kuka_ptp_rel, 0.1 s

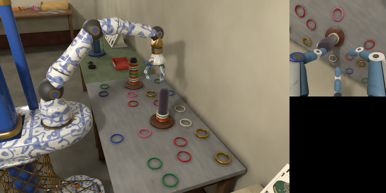R joints -18 38 -17 68 3 75 -91, 613 47 267, 2 -13 -99, -8 99 -13, 61, tips 0 -40 142, 33 19 140, -33 19 140. Torso joints 557. Base. Camera 168 -989 837, 29 80 -52, 95 -33 2

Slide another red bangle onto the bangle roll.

PTP_REL {A1 -2.08, A2 0.09, A3 0.34, A4 1.66, A5 -0.51, A6 -1.18, A7 2.45}
GRIP(52.0)
SET_index({index_x -2.2, index_y -0.8, index_z -3.0})
SET_middle({middle_x 2.1, middle_y -0.8, middle_z -3.0})
